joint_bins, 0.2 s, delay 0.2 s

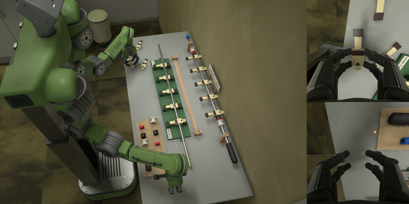R joints 32 -14 59 64 124 141 3, 425 -413 102, -1 -1 -100, 0 100 -1, 37, tips 19 -27 146, 18 26 146, -18 27 146, -18 -27 146. L joints 49 -32 71 60 138 122 -78, 313 464 47, 0 0 -100, 97 22 0, 24, tips 19 20 145, 18 -20 145, -18 -20 145, -18 20 145. Torso joints 804. Base. Camera 297 -705 1231, 8 56 -82, 99 -16 -1

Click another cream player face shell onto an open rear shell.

128 128 128 128 128 128 128 76 128 128 128 128 128 128 128 128 128 128 128 128 98 146 116 127 122 138 193 19 128 128 128 128 128 128 128 128 128 128 128 128 128 128 128 128
